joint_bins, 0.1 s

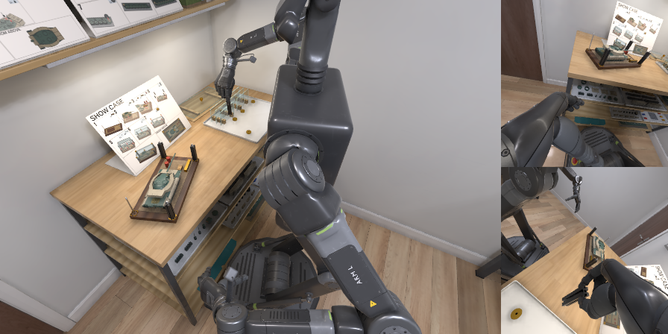R joints 11 104 -33 96 -36 66 82, 298 -467 217, 1 1 -100, 19 98 1, 2, tips 10 34 123, 20 59 126, 7 44 65, -9 41 59, -20 38 55. L joints -50 26 27 123 86 -63 -6, 153 258 55, -21 -72 -66, -97 9 21, 96, tips 15 12 123, 21 -106 124, 4 -106 125, -13 -107 122, -28 -104 102. Torso joints 395. Base. Camera 36 549 804, 11 -71 -70, -99 -16 1

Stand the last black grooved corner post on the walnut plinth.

123 119 143 134 116 136 135 0 128 128 128 128 128 128 128 128 128 128 128 128 128 128 128 128 128 128 128 128 128 128 255 128 128 128 128 128 128 128 128 128 128 128 128 128 128 128 128 128 128 128
